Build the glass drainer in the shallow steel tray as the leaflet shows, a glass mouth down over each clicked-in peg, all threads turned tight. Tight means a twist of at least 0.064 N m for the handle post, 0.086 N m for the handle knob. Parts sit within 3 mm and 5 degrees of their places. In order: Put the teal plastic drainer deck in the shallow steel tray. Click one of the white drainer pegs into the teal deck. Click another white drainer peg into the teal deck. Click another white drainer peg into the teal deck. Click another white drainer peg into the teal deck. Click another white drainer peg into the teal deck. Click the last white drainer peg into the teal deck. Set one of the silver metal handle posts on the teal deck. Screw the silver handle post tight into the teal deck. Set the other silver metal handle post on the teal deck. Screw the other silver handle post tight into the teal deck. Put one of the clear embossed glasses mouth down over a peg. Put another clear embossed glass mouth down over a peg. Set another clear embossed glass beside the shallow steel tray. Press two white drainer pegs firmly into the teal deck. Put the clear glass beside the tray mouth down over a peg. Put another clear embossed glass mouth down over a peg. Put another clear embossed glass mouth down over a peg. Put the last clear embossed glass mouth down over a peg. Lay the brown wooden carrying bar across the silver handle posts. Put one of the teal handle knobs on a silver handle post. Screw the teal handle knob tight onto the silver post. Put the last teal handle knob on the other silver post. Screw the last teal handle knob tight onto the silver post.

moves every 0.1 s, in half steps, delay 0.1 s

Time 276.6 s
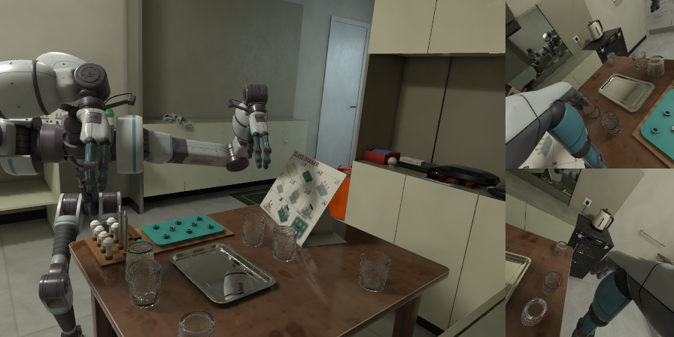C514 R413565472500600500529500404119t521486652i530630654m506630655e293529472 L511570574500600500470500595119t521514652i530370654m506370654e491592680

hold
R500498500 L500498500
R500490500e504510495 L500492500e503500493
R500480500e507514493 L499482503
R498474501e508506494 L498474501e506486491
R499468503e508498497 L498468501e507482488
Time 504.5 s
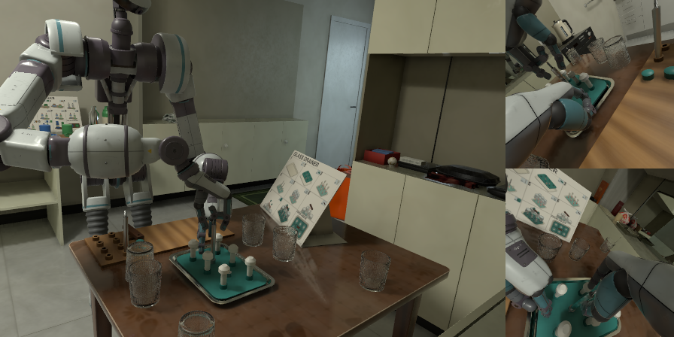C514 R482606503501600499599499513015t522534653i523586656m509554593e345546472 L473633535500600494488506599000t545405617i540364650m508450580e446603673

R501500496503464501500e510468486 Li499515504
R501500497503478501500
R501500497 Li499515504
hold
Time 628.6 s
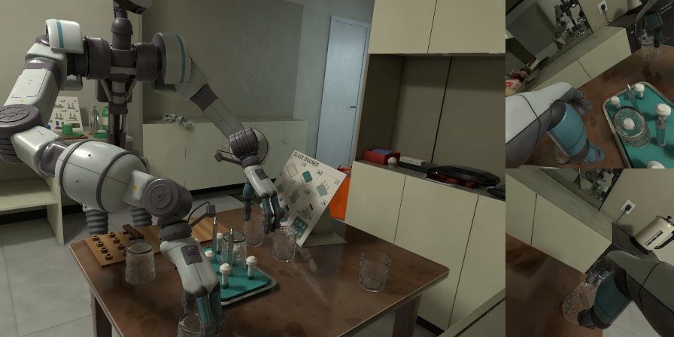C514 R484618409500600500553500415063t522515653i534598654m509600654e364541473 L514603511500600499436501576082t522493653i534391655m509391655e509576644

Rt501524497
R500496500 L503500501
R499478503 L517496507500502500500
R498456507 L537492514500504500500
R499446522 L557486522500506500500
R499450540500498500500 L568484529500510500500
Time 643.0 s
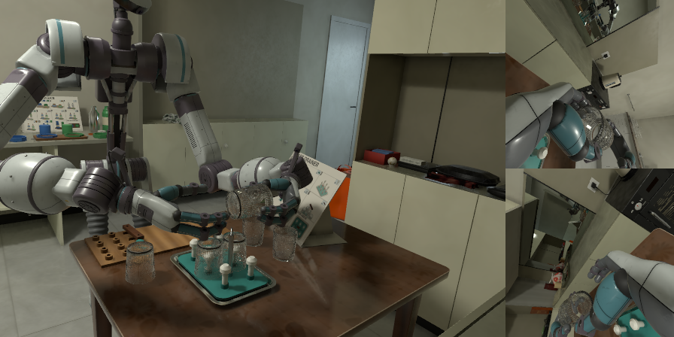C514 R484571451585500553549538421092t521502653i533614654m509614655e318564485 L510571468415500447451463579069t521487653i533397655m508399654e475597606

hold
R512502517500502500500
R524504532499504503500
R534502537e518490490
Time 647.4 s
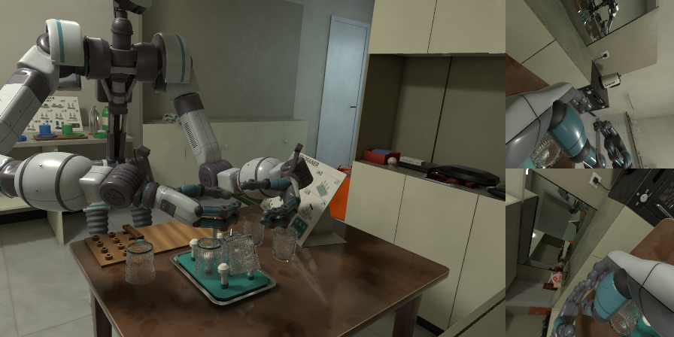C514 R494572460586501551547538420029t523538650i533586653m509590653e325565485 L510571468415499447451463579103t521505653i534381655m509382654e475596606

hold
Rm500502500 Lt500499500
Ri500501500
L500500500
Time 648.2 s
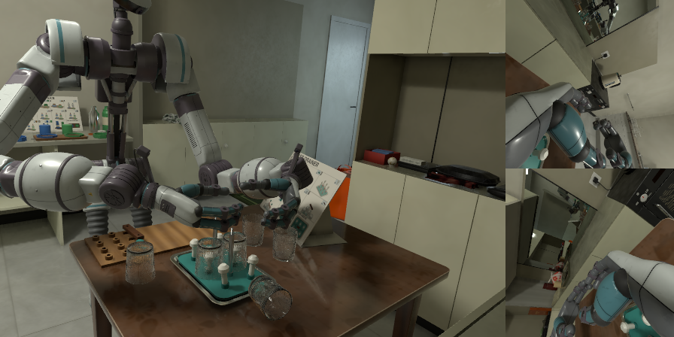C514 R494572460586501551547538420052t521522654i534594655m509594654e325565485 L510571468415499447451463579102t522503653i533381655m509381654e475597606

hold
hold
hold
hold
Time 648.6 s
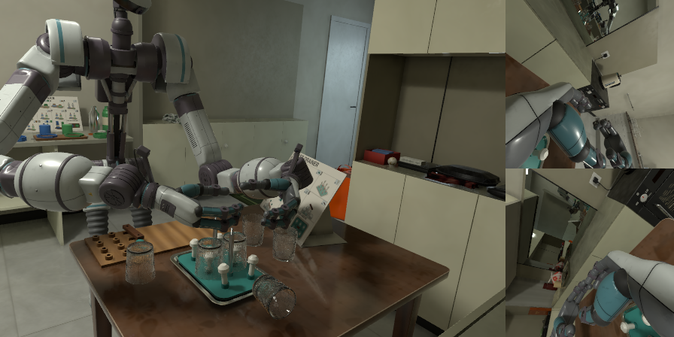C514 R494572460586501551547538420052t521522654i534594655m509594654e325565485 L510571468415499447451463579102t522503653i533381655m509381654e475597606

hold
hold
hold
hold
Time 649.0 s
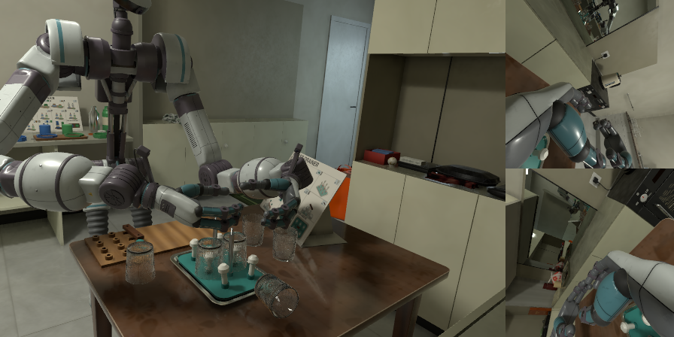C514 R494572460586501551547538420052t521522654i534594655m509594654e325565485 L510571468415499447451463579102t522503653i533381655m509381654e475597606

hold
hold
R501504502492494503500t501503499i500498499m500499500 L522500514
R501510502483488506500i500499500m500499500 L544500529
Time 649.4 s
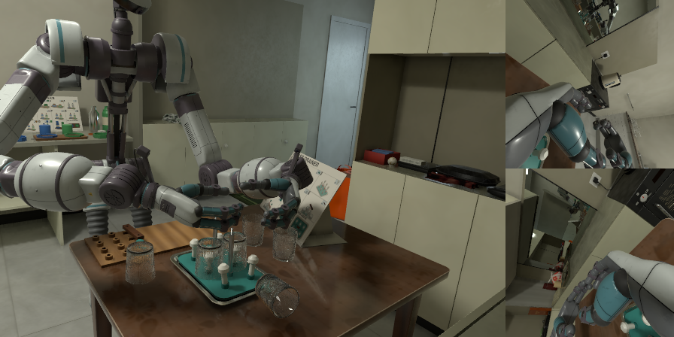C514 R494572460585503553548537420051t521522654i534594655m509594654e325564484 L511571469415499447451463579102t522503653i533381655m509381654e476596606

R501516504474482509500t501507499i500497500m500498500 L561498540
R502524506466478512500t500501500i500499500m500499500 L566500542
R500524506460474514500t500502500i500498500m500498500 L558498537
R501524508457472515500t500498500 L539498526
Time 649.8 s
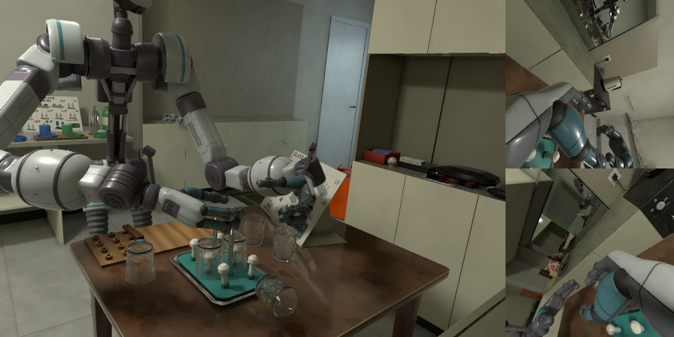C514 R494578462575523562558522422045t522527653i534591654m509592654e328559480 L525571477415499447451463579102t522503653i533381655m509381654e483594610

R501524508457470515500 L517500513
R501524510457472517500
R503524509457472515500
R504524511457472515500
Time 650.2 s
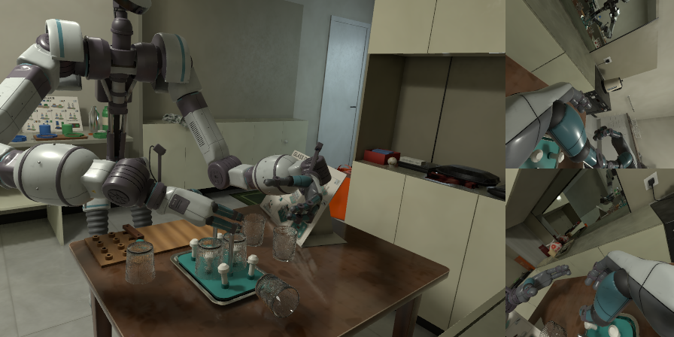C514 R494584464557552564572506431045t522525653i534591655m509591654e333554477 L527571478415499447451463579102t522503653i533381655m509381654e484593611

R502528512459472517500
R502524512459472517500e529464479 L502500499
R503526514457470515500e529464481
R503524516457470515500 L500500500
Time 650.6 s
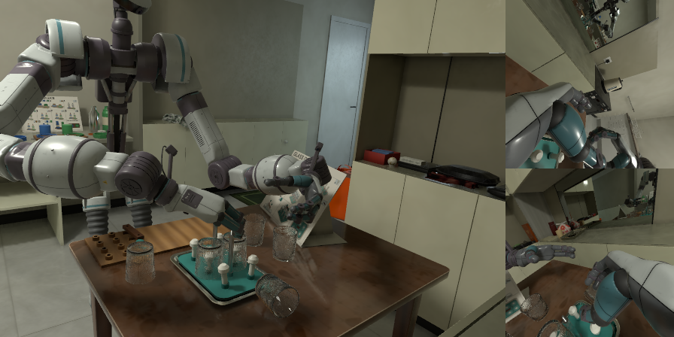C514 R493591466537576554585496448045t522525653i534591655m509591654e339548473 L527571478415499447451463579102t522503653i533381655m509381654e484593611

R503526516457472515500
R503528516457472515500
R502528516457472517500
R502528518459472517500
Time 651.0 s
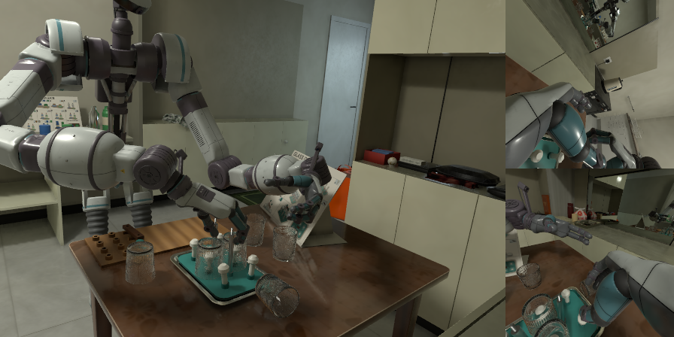C514 R493598468517593532595493469045t522525653i534591655m509591654e345542470 L527571479415499447451463579102t522503653i533381655m509381654e484593611

R502526516459472515500
R502528516459472515500e533472492
R503524514464476513500
R501526510474484509500
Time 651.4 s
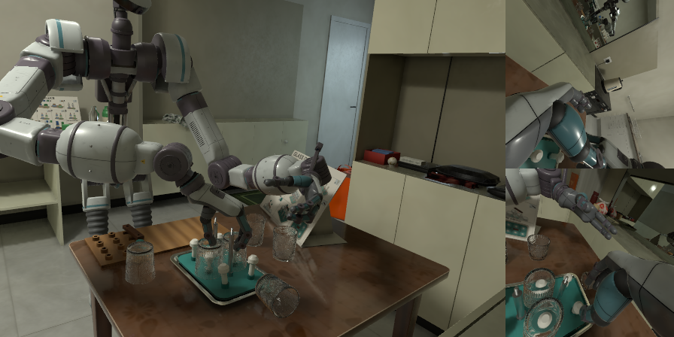C514 R493604471503600506599498490045t522525653i534591655m509591654e352537469 L527571478415499447451463579102t522503653i533381655m509381654e484593611

R500534506487492505500
R499536504
R498524501
R500506500500500500500
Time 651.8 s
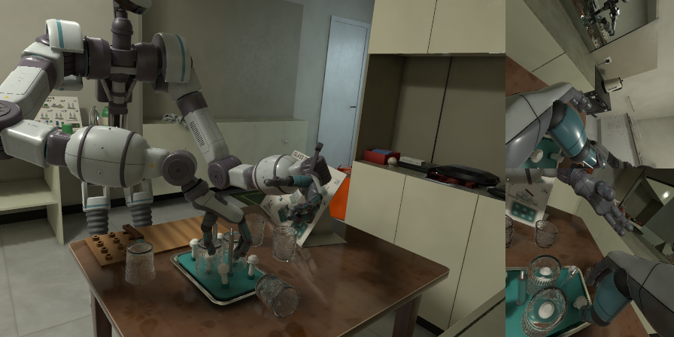C514 R492611471500600500600500494045t522525653i534591655m509591654e354539470 L527571478415499447451463579102t522503653i533381655m509381654e484593611

hold
hold
hold
hold
R497508497502500493500
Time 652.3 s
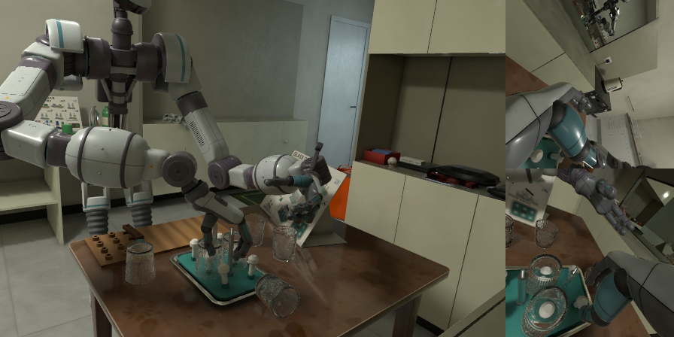C514 R493611471500600500600500494045t522525653i534591655m509591654e354539470 L527571479415499447451463579102t522503653i533381655m509381654e484593611

R495518498503500484500
R491528499505500483500
R494532500504500486500
R497536499503500490500
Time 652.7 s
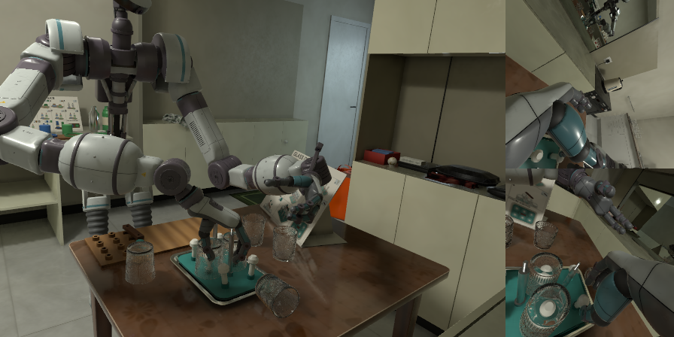C514 R492614471510600502599491494045t522525653i534591655m509591654e348545472 L527571479415499447451463579102t522503653i533381655m509381654e484593611

R500536500
R502522499500500500500
hold
R500500500
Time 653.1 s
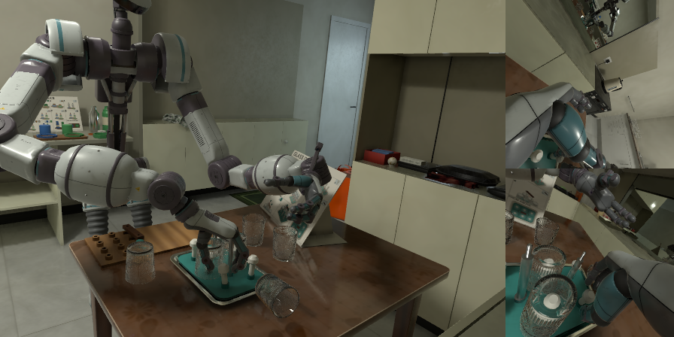C514 R492620471512599503599488494045t522525653i534591655m509591654e348547473 L527571478415499447451463579102t522503653i533381655m509381654e484593611

Ri500498500m500499500
Rt500504500i500495500m500495500
Rt500507500i500492500m500492500
Rt500510500i500490500m500490500
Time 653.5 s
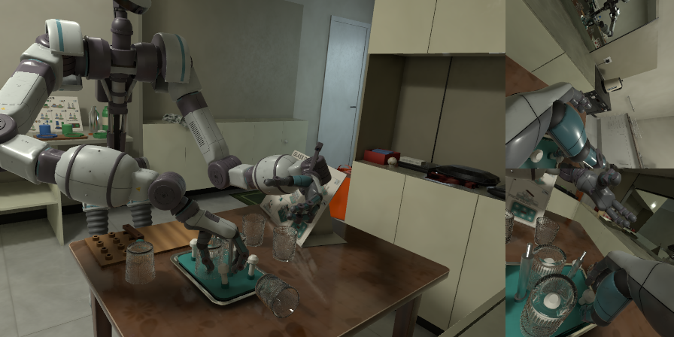C514 R492620471512599503599488494041t522527653i534587655m509588654e348547473 L527571479415499447451463579102t522503653i533381655m509381654e484593611

Rt500510500i500489500m500489500
Rt500509500i500489500m500489500
Rt500509500i500494500m500497500
Rt500502499i499498499m500499499
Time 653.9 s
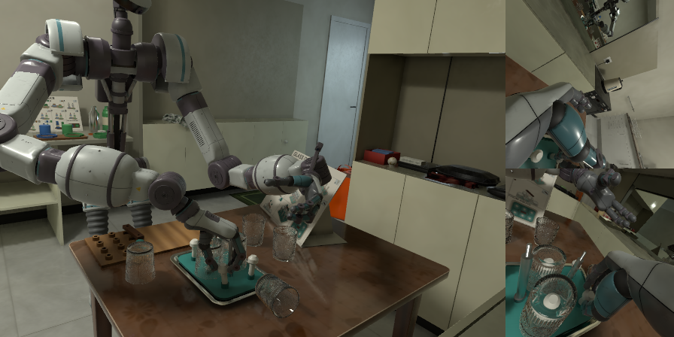C514 R492620471512599503599488494022t522535653i534577655m509578655e348547473 L527571479415499447451463579102t522503653i533381655m509381654e484593611

Rt501510497i498495498m499495497
Rt501517494i498491496m499491495
Rt502518494i498490496m499490495
Rt502519494i498488496m500488496
hold
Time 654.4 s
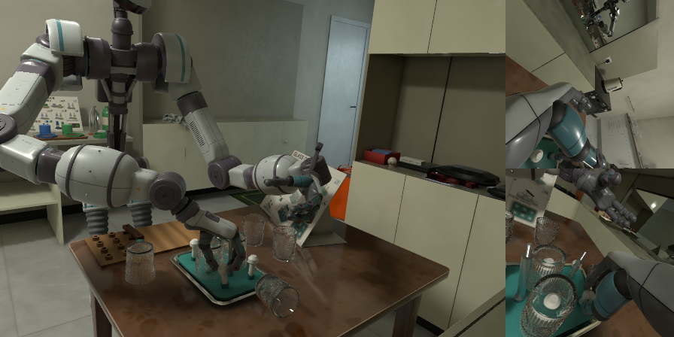C514 R492621471512599503599488494020t522537653i534576655m509578654e348547473 L527571479415499447451463579102t522503653i533381655m509381654e484593611

hold
Rm499489496
hold
R498496501
R497492499e498490494
R497486499
R500480500
R505478502500500506500
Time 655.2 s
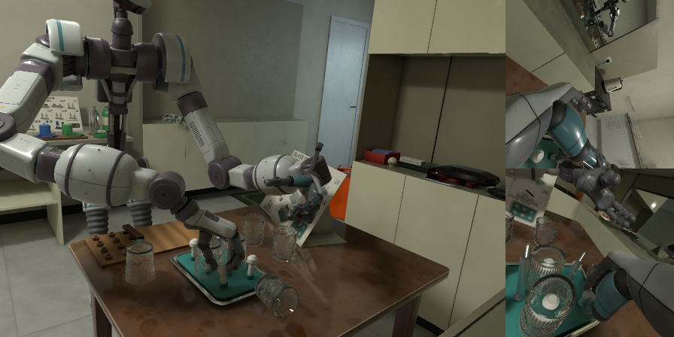C514 R491619471512599503599488494020t522537653i534576655m509578655e348546472 L527571478415499447451463579102t522503653i533381655m509381654e484593611

R510478503498500513500
R515484501498500518500
R513492502498500518500
R509496501
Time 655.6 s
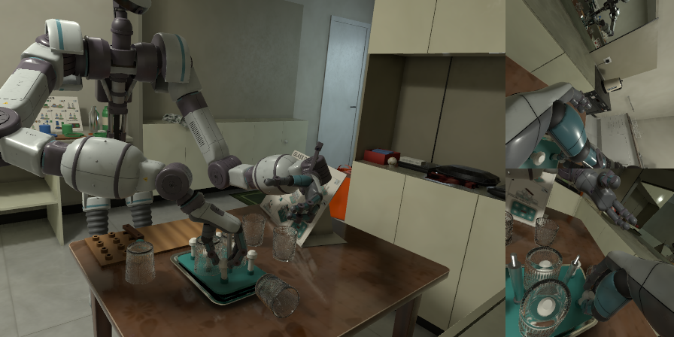C514 R493616471502600502600498494020t522537653i534576655m509577655e355542472 L527571478415499447451463579102t522503653i533381655m509381654e484593611

hold
R498494501500500500500
hold
hold
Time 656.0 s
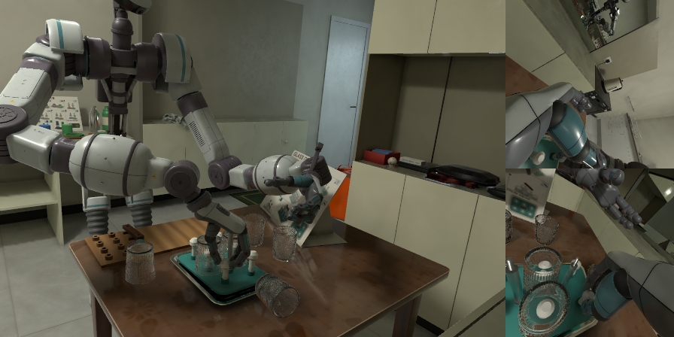C514 R494616471499600502600501494020t522537653i534576655m509577655e356541472 L527571478415499447451463579102t522503653i533381655m509381654e484593611

hold
hold
R499500504496500501500
R501500508491500503500
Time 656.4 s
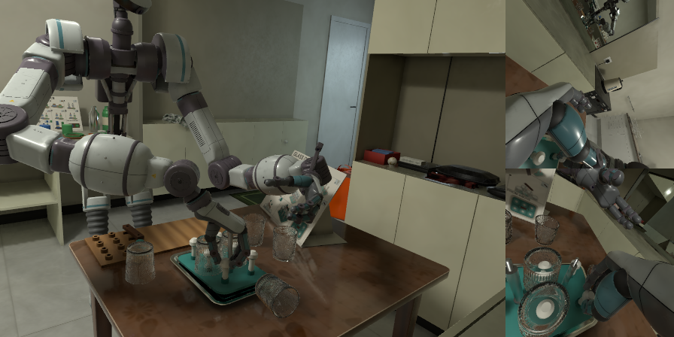C514 R494616471499600501600501494020t522537653i534576655m509577655e356541472 L527571478415499447451463579102t522503653i533381655m509381654e484593611

R501502510
R498498501502500499500t501520494
R497500497502500499500
hold
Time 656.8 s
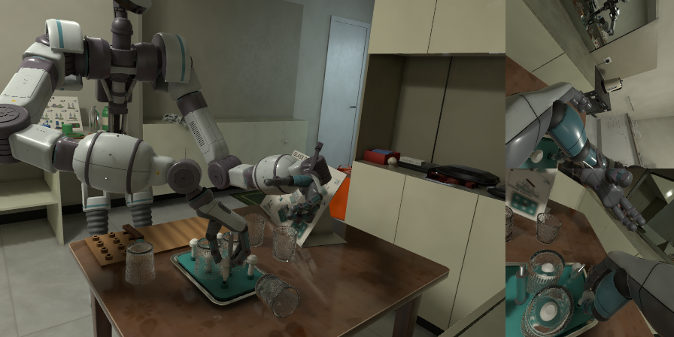C514 R494616472499600499600501494019t522537653i534576655m509577655e356541471 L527571479415499447451463579102t522503653i533381655m509381654e484593611

hold
hold
hold
R499500504497500503500
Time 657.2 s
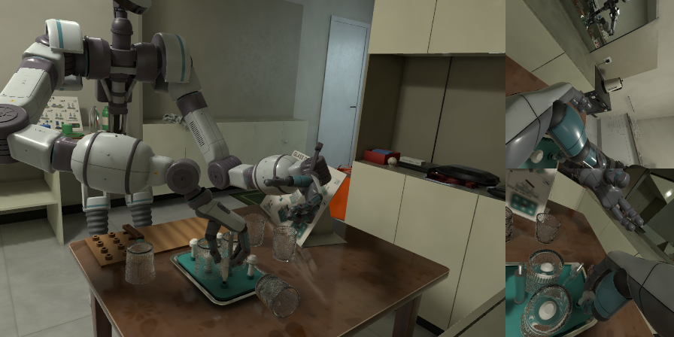C514 R494616472498600498600501494019t522537653i534576655m509577655e357541472 L527571479415499447451463579102t522503653i533381655m509381654e484593611

R500500506495500504500
R501500504
hold
R500502500
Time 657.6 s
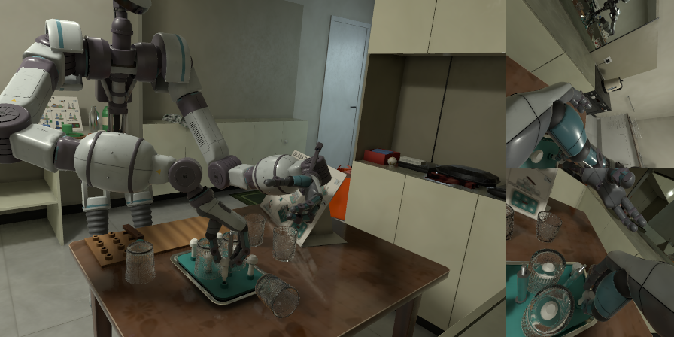C514 R494616473497600496600503494019t522537653i534576655m509577655e357541472 L527571479415499447451463579102t522503653i533381655m509381654e484593611

R500502500
hold
hold
R501500497501500497500
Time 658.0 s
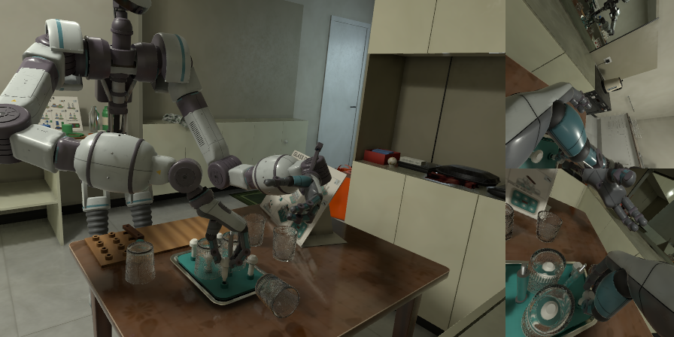C514 R494616473497600496600503494019t522537653i534576655m509577655e358541472 L527571478415499447451463579102t522503653i533381655m509381654e484593611

R500502494502500495500
R499504492504500492500
R499504492504500492500
R501506496
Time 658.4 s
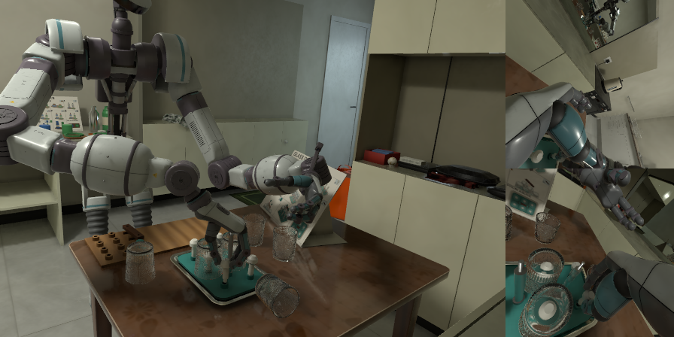C514 R494617471501600498600499494019t522537653i534576655m509577655e355542472 L527571478415499447451463579102t522503653i533381655m509381654e484593611

R502508499
R503510501
R500500500
hold
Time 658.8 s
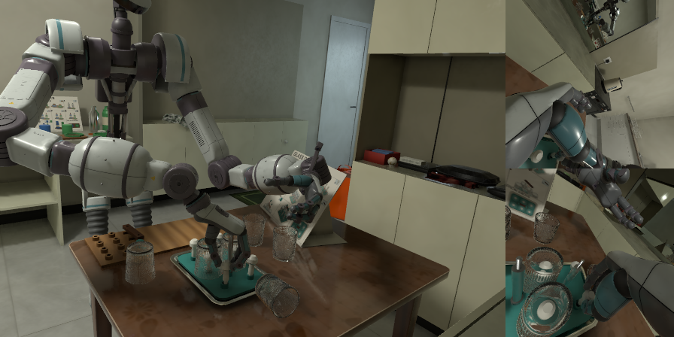C514 R494618471502600499600498494019t522537653i534576655m509577654e355543472 L527571479415499447451463579102t522503653i533381655m509381654e484593611

hold
hold
hold
hold
R501496502
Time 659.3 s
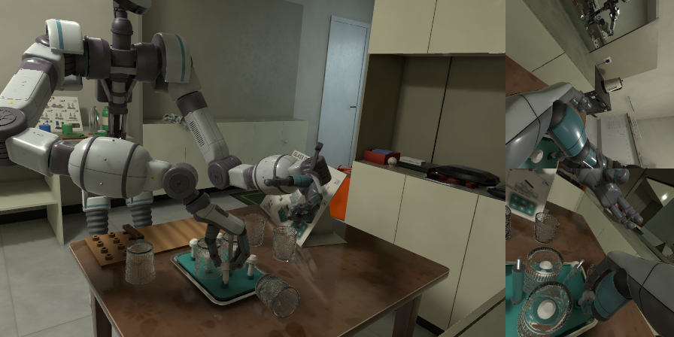C514 R494618471502600499600498494019t522537653i534576655m509577654e355543472 L527571479415499447451463579102t522503653i533381655m509381654e484593611

R501494502499500498500
hold
hold
hold
R500500500501500504500
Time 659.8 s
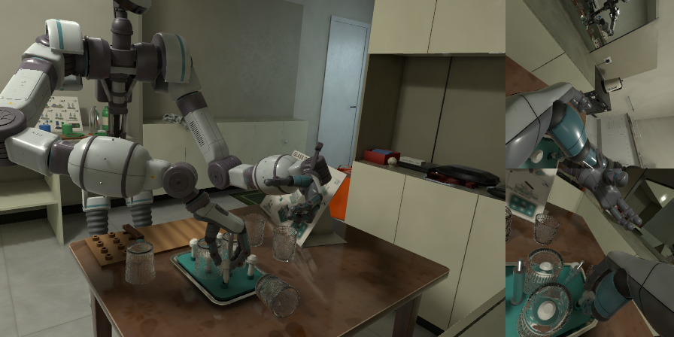C514 R494617471503600498600497494019t522537653i534576655m509577654e355543472 L527571479415499447451463579102t522503653i533381655m509381654e484593611

R502502499503500508500
R502506499503500509500
R500510500
R500510500
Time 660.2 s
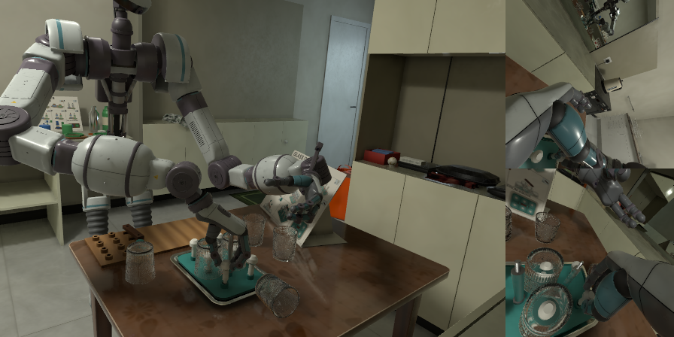C514 R494618471498600500600502494019t522537653i534576655m509577654e358542472 L527571479415499447451463579102t522503653i533381655m509381654e484593611

Rt500519495
hold
R500500500
hold
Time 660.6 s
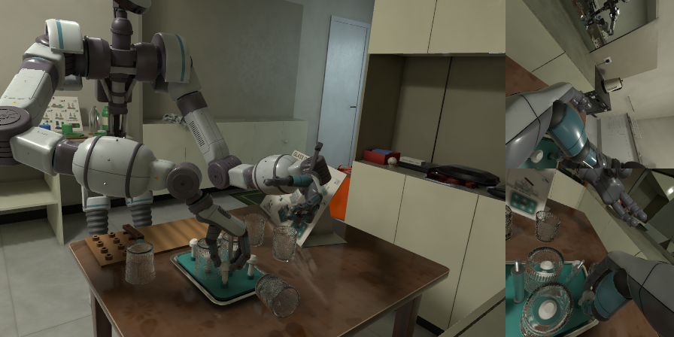C514 R494618472497600500600503494020t521536653i533575654m509577654e358542472 L527571479415499447451463579102t522503653i533381655m509381654e484593611

hold
Rt501520494i499490497
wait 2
R499494498
R499488498499500498500
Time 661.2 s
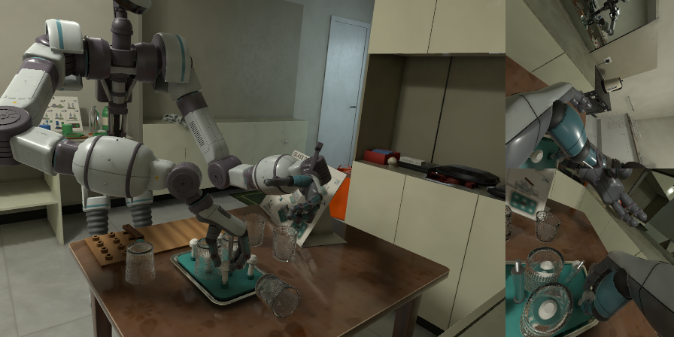C514 R494618472497600500600503494019t521536653i534575654m509577654e358542472 L527571479415499447451463579102t522503653i533381655m509381654e484593611

R501490497
hold
hold
hold
R501502502
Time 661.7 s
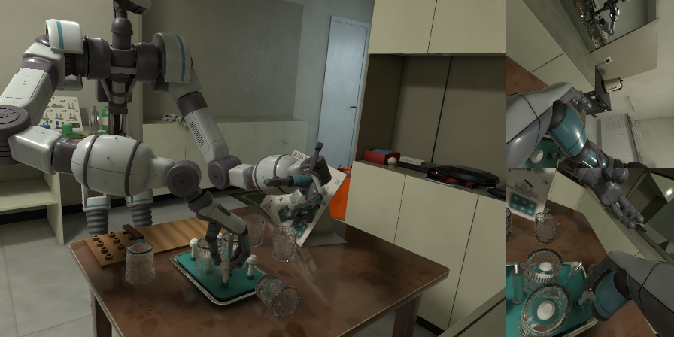C514 R494617471498600500600502494019t521536653i534575654m509577654e357542472 L527571479415499447451463579102t522503653i533381655m509381654e484593611

R499504503501500502500
R499508503t502521494
R500510500
R500510500
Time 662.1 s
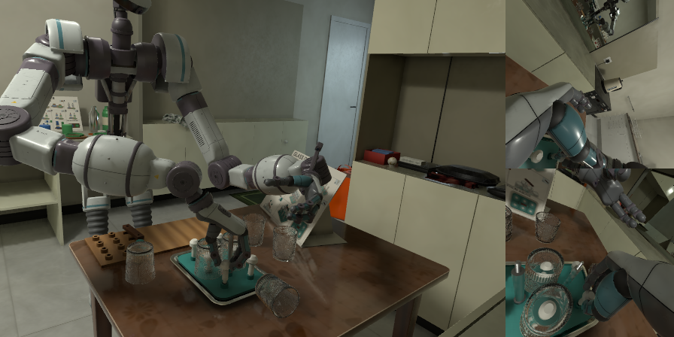C514 R494618472497600500600503494019t521536653i534575654m509577654e358542472 L527571479415499447451463579102t522503653i533381655m509381654e484593611

R500500500
hold
hold
hold
hold
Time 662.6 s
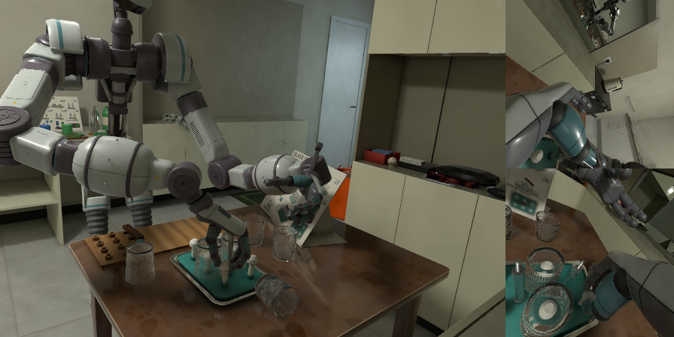C514 R494618472497600500600503494019t521536653i534575654m509577654e358542472 L527571479415499447451463579102t522503653i533381655m509381654e484593611

hold
Rt503521494
R500494500
R500488500
R501490497
hold
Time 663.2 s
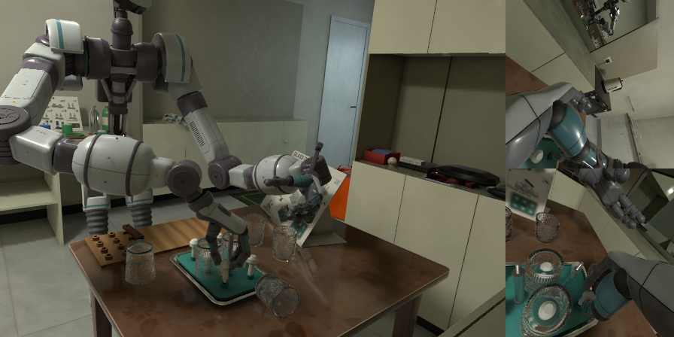C514 R494617471497600500600503494019t521536653i534575654m509577654e357542472 L527571478415499447451463579102t522503653i533381655m509381654e484593611

R500500500
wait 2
R498502501
R498504501
R498508501
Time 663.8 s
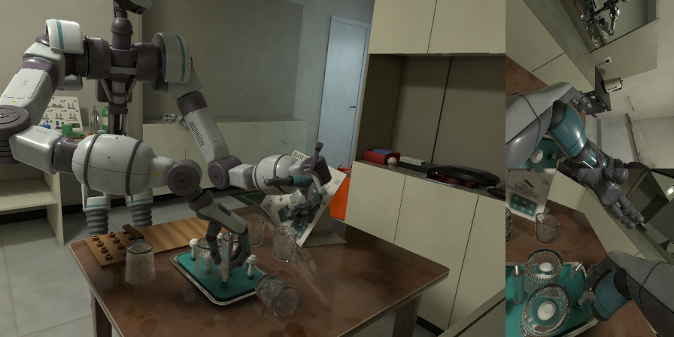C514 R494617471497600500600503494019t521536653i534575654m509577654e357542472 L527571479415499447451463579102t522503653i533381655m509381654e484593611

R500508500
R501508502
R500506500
hold
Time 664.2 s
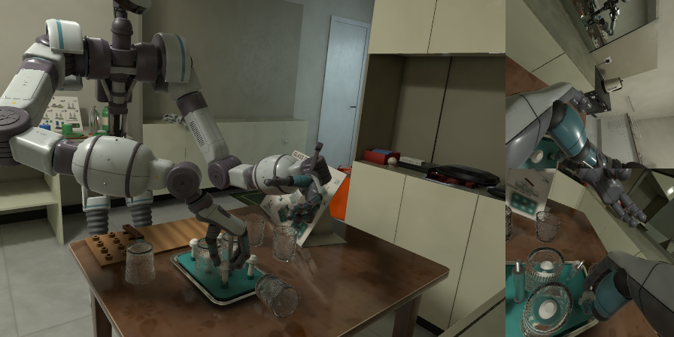C514 R494618472497600500600503494019t521536653i534575654m509577654e357543472 L527571478415499447451463579102t522503653i533381655m509381654e484593611

hold
hold
R500504500
R500508500
R500512500
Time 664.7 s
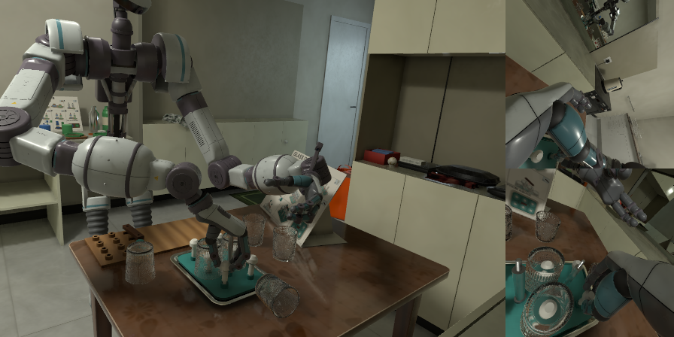C514 R494619472498600500600502494019t521537653i534575654m509577654e357543473 L527571479415499447451463579102t522503653i533381655m509381654e484593611

R500514500
R500516500
R500518500t504520494i497490497
R498520501
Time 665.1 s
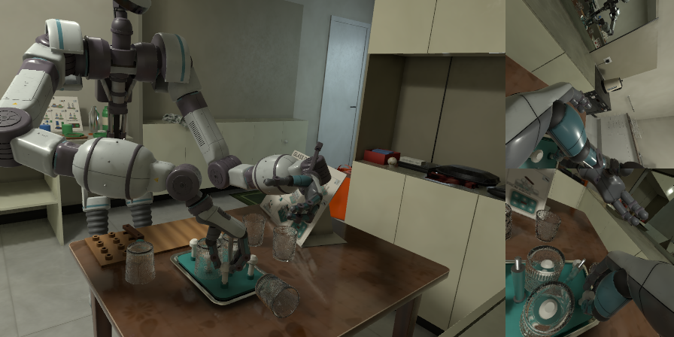C514 R494620472498600500600502494019t521537653i534575654m509577654e358543473 L527571479415499447451463579102t522503653i533381655m509381654e484593611

R498524501
hold
Rt501520494
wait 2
R501502497
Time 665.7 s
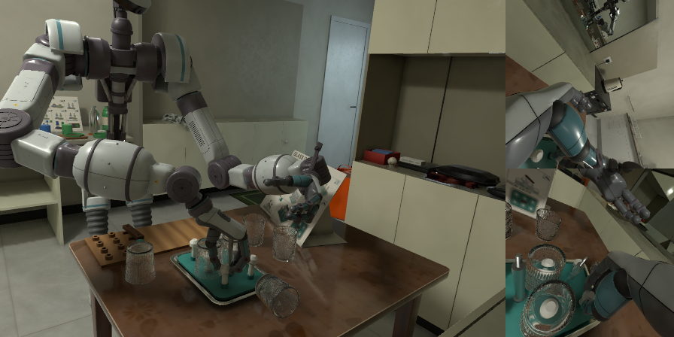C514 R494621472498600500600502494019t522536653i533575655m508577654e358544473 L527571479415499447451463579102t522503653i533381655m509381654e484593611

hold
hold
hold
R500500500
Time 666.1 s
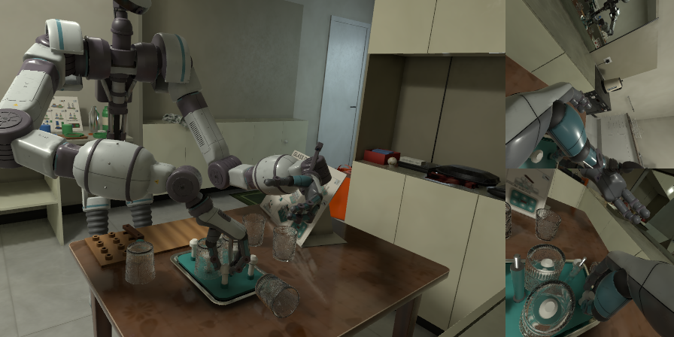C514 R494621471497600500600503494019t522536653i533576655m508577654e358544473 L527571479415499447451463579102t522503653i533381655m509381654e484593611

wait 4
R500500500
hold
hold
hold
R500508500t501512497i499493498m500494498 L498506501499504492500t500496500i500501500m500503500
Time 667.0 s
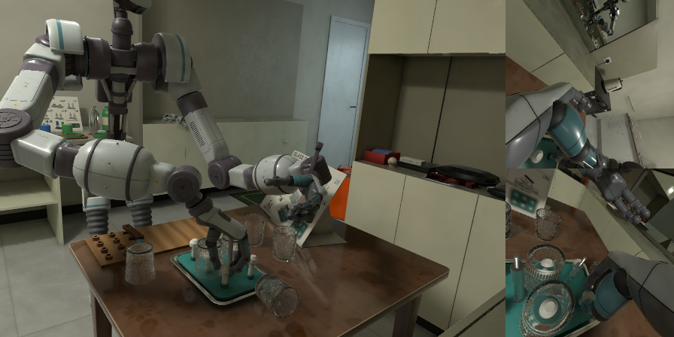C514 R494621471497600500600503494019t522536653i533576655m508577654e358544473 L527571478415499447451463579102t522503653i533381655m509381654e484593611

R498512501t500502500i500499500m500499500 L496510499500510481500t500493500i500505499m500507500
R498494501t500499500i500501500m500501500 L494516500501516472500t500490500i500508500m500510500
R495468498 L489520500500522464500t500489500i500510500m500511500
R478444486t500499500i500501500m500501500 L487520498498524458500t500489500i500510500m500511500
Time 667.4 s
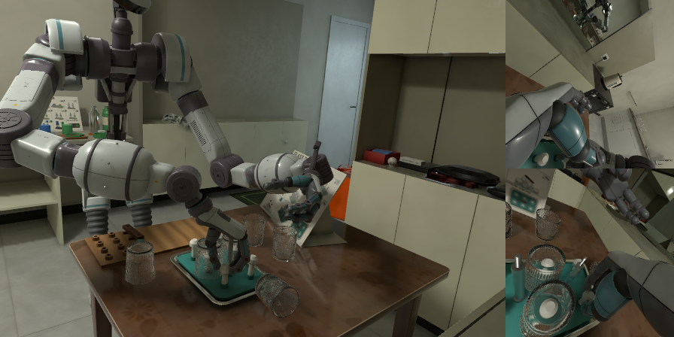C514 R494620472497600500600503494023t522535653i534577655m508579655e357543473 L526574479412513455453471583086t522495653i533387655m509389654e489590610

R456438473t500498500i500503500m500503500 L485520501497526456500t500489500i500511500m500511500
R434468462t500494500i500508500m500507500e438474480 L484524502499526456500t500489500i500511500m500511500
R421500450t500491500i500511500m500509500e428484483 L484522502499524456500t500490500i500511500m500511500
R417516445t500491500i500510500m500509500 L483524500501524455500t500492500i500505500m500505500
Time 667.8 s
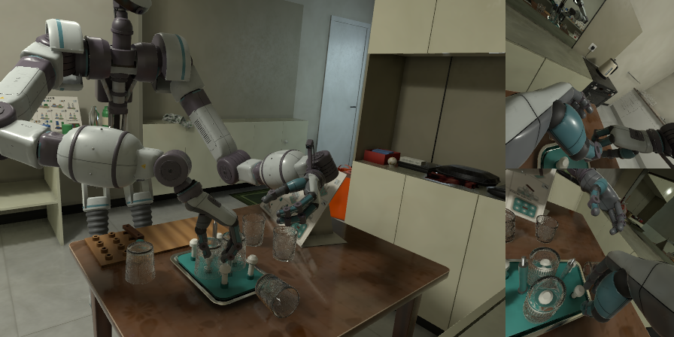C514 R483610465498600500600502494030t522531653i533582655m508583655e344538468 L523580480414541471463487592059t522482653i533401655m509403654e495585609

R417522445t500495500 L483526500501526455500t500498500i500505500m500504500
R425516450t500499500 L483520500499526454500t500498500i500504500
R432514458 L482524502499526454500t499500500i500502500
R449512469e460492499 L480524503499526456500t500491499i500505499m500505499
